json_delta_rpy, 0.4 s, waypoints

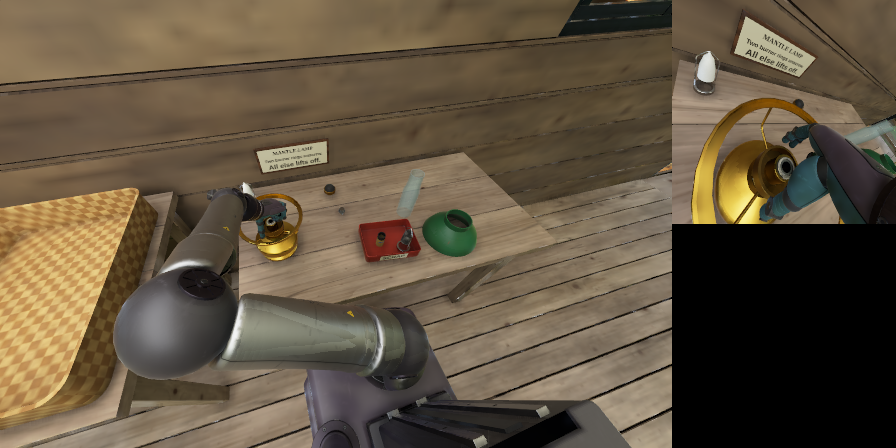R 523 202 134, -1 0 -100, 73 -69 -1, 92, tips 15 -7 125, 24 100 125, 6 101 125, -10 40 64, -21 39 58. Base. Head -17 52. Camera 13 134 729, 59 -18 -79, -29 -96 0

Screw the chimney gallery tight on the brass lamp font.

{"arm": {"position": {"x": -1.3, "y": 0.8, "z": -0.8}, "rotation": {"roll": -0.1, "pitch": -0.3, "yaw": 45.3}, "grip": 0.97, "thumb": {"thumb_x": -0.3, "thumb_y": -0.7, "thumb_z": 0.1}, "index": {"index_x": 0.0, "index_y": 0.1, "index_z": 0.0}, "middle": {"middle_x": 0.0, "middle_y": -0.1, "middle_z": 0.0}, "ring": {"ring_x": 0.0, "ring_y": 0.0, "ring_z": 0.6}, "little": {"little_x": 0.0, "little_y": 0.0, "little_z": 2.0}}, "base": {"forward": 0.3, "left": 0.0, "turn_left": 0.0}, "head": {"pan": 0.0, "tilt": -0.1}}
